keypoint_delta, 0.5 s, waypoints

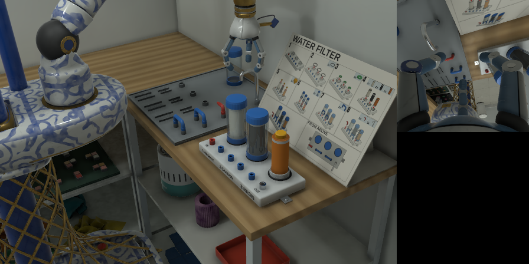R 107 577 1323, 0 100 -1, -28 -1 -96, 73, tips 0 -45 147, 38 22 146, -38 23 146. Base. Camera 782, -3 52 85, 100 6 0

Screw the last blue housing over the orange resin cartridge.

R493507625445500500555501502t500500500i500500500m500500500
